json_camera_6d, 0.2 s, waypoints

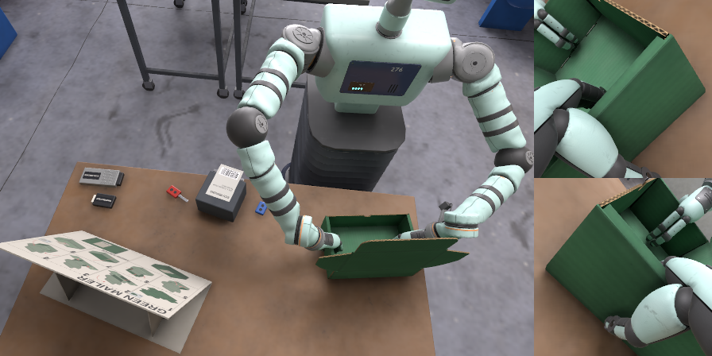R 171 207 1055, -2 52 86, 100 -3 4, 5, tips 12 34 103, 17 50 103, 3 52 103. L 409 203 1069, 11 51 85, 99 -10 -8, 67, tips 13 0 104, 17 -79 105, 4 -79 105. Base. Camera 1023, 4 -51 -86
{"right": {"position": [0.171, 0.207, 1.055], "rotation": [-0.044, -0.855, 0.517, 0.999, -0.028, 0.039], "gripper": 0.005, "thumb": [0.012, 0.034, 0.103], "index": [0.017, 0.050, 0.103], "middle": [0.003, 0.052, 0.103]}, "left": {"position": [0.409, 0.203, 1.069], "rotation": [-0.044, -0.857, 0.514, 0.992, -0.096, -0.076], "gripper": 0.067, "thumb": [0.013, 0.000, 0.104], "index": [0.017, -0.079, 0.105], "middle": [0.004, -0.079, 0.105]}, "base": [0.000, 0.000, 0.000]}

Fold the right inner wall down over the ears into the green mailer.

{"right": {"position": [0.171, 0.205, 1.054], "rotation": [-0.050, -0.857, 0.512, 0.999, -0.045, 0.023], "gripper": 0.000, "thumb": [0.015, 0.052, 0.095], "index": [0.017, 0.043, 0.101], "middle": [0.003, 0.050, 0.103]}, "left": {"position": [0.408, 0.206, 1.072], "rotation": [-0.045, -0.859, 0.511, 0.990, -0.105, -0.090], "gripper": 0.066, "thumb": [0.012, -0.001, 0.104], "index": [0.017, -0.079, 0.105], "middle": [0.003, -0.078, 0.106]}, "base": [0.001, 0.001, 0.001]}
